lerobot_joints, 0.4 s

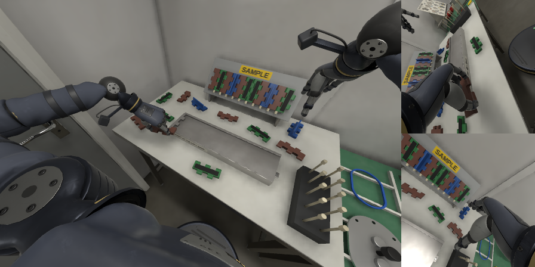R joints 92 27 -65 100 -119 101 -117, 569 -81 273, 0 0 -100, 100 0 0, 96, tips 15 -12 123, 21 106 124, 4 106 125, -13 107 122, -28 104 102. L joints 91 101 -95 122 116 -59 -69, 364 366 94, 19 5 -98, -21 98 1, 40, tips 15 -9 124, 15 -83 125, 6 -44 66, -9 -40 58, -21 -40 53. Torso joints 675. Base. Head 29 50. Camera 118 37 522, 57 31 -76, 48 -88 0
{"right_j1.pos": 92.4, "right_j2.pos": 27.5, "right_j3.pos": -65.4, "right_j4.pos": 99.9, "right_j5.pos": -119.2, "right_j6.pos": 100.9, "right_j7.pos": -117.1, "right_grip.pos": 100, "right_thumb_x.pos": 14.9, "right_thumb_y.pos": -12.0, "right_thumb_z.pos": 123.1, "right_index_x.pos": 21.1, "right_index_y.pos": 105.6, "right_index_z.pos": 124.2, "right_middle_x.pos": 4.0, "right_middle_y.pos": 106.3, "right_middle_z.pos": 125.3, "right_ring_x.pos": -12.5, "right_ring_y.pos": 106.7, "right_ring_z.pos": 121.6, "right_little_x.pos": -28.1, "right_little_y.pos": 104.4, "right_little_z.pos": 102.2, "left_j1.pos": 90.5, "left_j2.pos": 101.5, "left_j3.pos": -95.4, "left_j4.pos": 122.4, "left_j5.pos": 115.6, "left_j6.pos": -59.3, "left_j7.pos": -69.3, "left_grip.pos": 42, "left_thumb_x.pos": 15.3, "left_thumb_y.pos": -8.5, "left_thumb_z.pos": 124.3, "left_index_x.pos": 15.3, "left_index_y.pos": -83.2, "left_index_z.pos": 125.4, "left_middle_x.pos": 6.2, "left_middle_y.pos": -43.7, "left_middle_z.pos": 65.8, "left_ring_x.pos": -9.5, "left_ring_y.pos": -40.2, "left_ring_z.pos": 58.1, "left_little_x.pos": -21.1, "left_little_y.pos": -39.7, "left_little_z.pos": 52.8, "t1.pos": 674.7, "forward.pos": 0.0, "left.pos": 0.0, "turn_left.pos": 0.0, "pan.pos": 28.5, "tilt.pos": 49.8}

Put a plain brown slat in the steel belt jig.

{"right_j1.pos": 92.4, "right_j2.pos": 27.5, "right_j3.pos": -65.5, "right_j4.pos": 99.9, "right_j5.pos": -119.2, "right_j6.pos": 100.9, "right_j7.pos": -117.1, "right_grip.pos": 100, "right_thumb_x.pos": 14.9, "right_thumb_y.pos": -12.0, "right_thumb_z.pos": 123.1, "right_index_x.pos": 21.1, "right_index_y.pos": 105.6, "right_index_z.pos": 124.3, "right_middle_x.pos": 3.9, "right_middle_y.pos": 106.3, "right_middle_z.pos": 125.3, "right_ring_x.pos": -12.6, "right_ring_y.pos": 106.7, "right_ring_z.pos": 121.6, "right_little_x.pos": -28.2, "right_little_y.pos": 104.3, "right_little_z.pos": 102.2, "left_j1.pos": 88.1, "left_j2.pos": 93.6, "left_j3.pos": -89.4, "left_j4.pos": 128.2, "left_j5.pos": 88.9, "left_j6.pos": -52.7, "left_j7.pos": -16.1, "left_grip.pos": 26, "left_thumb_x.pos": 16.1, "left_thumb_y.pos": -27.1, "left_thumb_z.pos": 122.5, "left_index_x.pos": 16.6, "left_index_y.pos": -65.2, "left_index_z.pos": 123.3, "left_middle_x.pos": 6.3, "left_middle_y.pos": -44.8, "left_middle_z.pos": 63.4, "left_ring_x.pos": -10.0, "left_ring_y.pos": -41.1, "left_ring_z.pos": 56.9, "left_little_x.pos": -20.9, "left_little_y.pos": -40.1, "left_little_z.pos": 52.3, "t1.pos": 674.7, "forward.pos": 0.3, "left.pos": 0.0, "turn_left.pos": 0.0, "pan.pos": 28.5, "tilt.pos": 49.8}
